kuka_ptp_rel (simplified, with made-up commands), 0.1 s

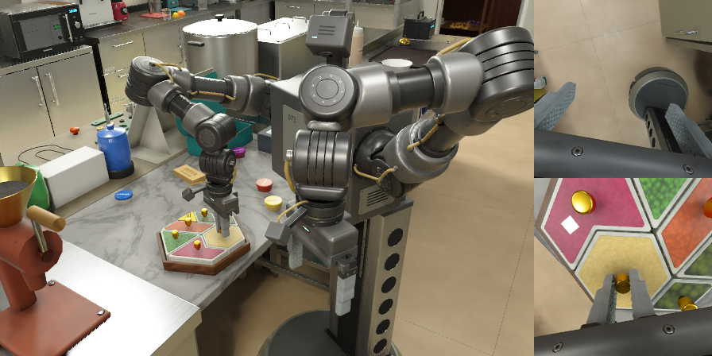R joints 109 8 -109 136 -66 1 31, 342 -88 62, 1 0 -100, 8 -100 0, 17. L joints -15 139 24 109 -73 44 133, 420 441 313, 0 0 -100, 0 -100 0, 110. Torso joints 664. Base. Camera 752 869 789, -44 -76 -48, -86 51 -2

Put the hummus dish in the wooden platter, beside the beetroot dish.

R: GRIP(39.9)
